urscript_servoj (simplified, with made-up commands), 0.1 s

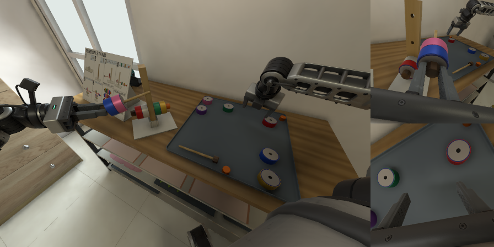R joints 106 88 -106 117 -117 86 94, 398 -478 106, 27 -37 -89, -89 -45 -9, 84. L joints 57 42 -50 81 -44 62 -78, 523 86 182, 6 -98 -16, -99 -4 -10, 22. Torso joints 335. Base. Head -23 42. Camera 117 -32 415, 69 -29 -67, -39 -92 0
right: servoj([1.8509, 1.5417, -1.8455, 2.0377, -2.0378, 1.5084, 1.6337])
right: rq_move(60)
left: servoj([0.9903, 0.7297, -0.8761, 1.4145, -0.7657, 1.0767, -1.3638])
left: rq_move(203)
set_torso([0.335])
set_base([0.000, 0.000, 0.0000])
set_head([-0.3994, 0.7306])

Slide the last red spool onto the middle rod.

right: servoj([1.7788, 1.5700, -1.8759, 1.9936, -2.1907, 1.4984, 1.6955])
left: servoj([1.1201, 0.6427, -0.9083, 1.1456, -0.8421, 1.2478, -1.4814])
left: rq_move(255)
set_base([0.000, 0.000, 0.0003])
